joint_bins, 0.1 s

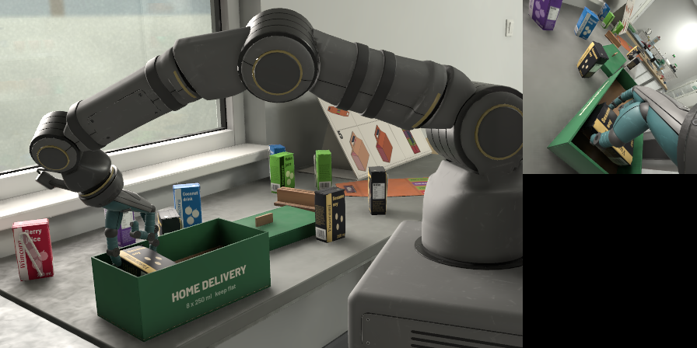R joints -34 62 -28 58 -5 86 127, 535 76 90, 0 0 -100, -36 -93 0, 34, tips 13 7 104, 13 69 105, 5 38 52. Torso joints 521. Base. Camera -9 795 408, 41 -89 -23, -91 -41 -4

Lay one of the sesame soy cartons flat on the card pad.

128 128 128 128 128 128 128 59 128 128 128 128 128 128 128 128 128 128 128 128 128
